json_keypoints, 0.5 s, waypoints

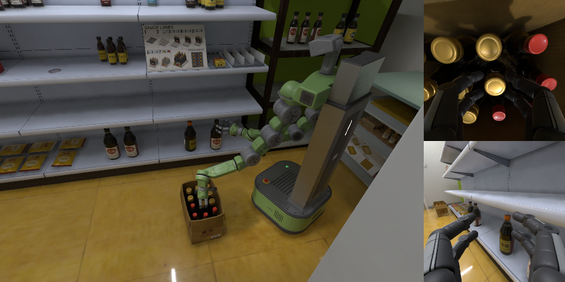R 572 231 555, 91 41 0, 41 -91 0, 64, tips 18 -40 147, 18 40 147, -18 40 146, -18 -40 146. L 270 614 250, 0 0 -100, -87 49 0, 38, tips 19 27 146, 18 -27 147, -18 -27 147, -18 27 147. Base. Camera -497 1189 1489, 61 -51 -60, -62 -78 3
{"right": {"points": [462.6, 181.2, 554.7, 554.8, 268.8, 554.7, 589.3, 192.4, 554.3], "thumb": [18.4, -39.8, 146.9], "index": [18.4, 40.0, 146.8], "middle": [-18.4, 39.9, 146.5], "ring": [-18.4, -39.6, 146.4]}, "left": {"points": [269.4, 613.5, 369.9, 244.3, 628.4, 249.9, 295.1, 599.5, 250.0], "thumb": [18.6, 27.2, 146.5], "index": [18.4, -27.2, 146.8], "middle": [-18.4, -26.6, 146.6], "ring": [-18.4, 27.0, 146.7]}, "base": [0.0, 0.0, 0.000]}

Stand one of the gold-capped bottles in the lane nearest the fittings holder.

{"right": {"points": [462.2, 183.1, 553.7, 555.5, 269.4, 554.2, 589.0, 192.4, 554.1], "thumb": [18.2, -39.5, 146.9], "index": [18.4, 40.3, 146.8], "middle": [-18.4, 40.3, 146.4], "ring": [-18.4, -39.9, 146.5]}, "left": {"points": [269.7, 612.4, 367.7, 255.3, 620.6, 247.7, 283.4, 604.7, 247.6], "thumb": [18.6, 16.4, 144.5], "index": [18.4, -12.6, 143.9], "middle": [-18.4, -13.6, 143.6], "ring": [-18.4, 12.8, 143.8]}, "base": [0.2, 0.4, 0.000]}
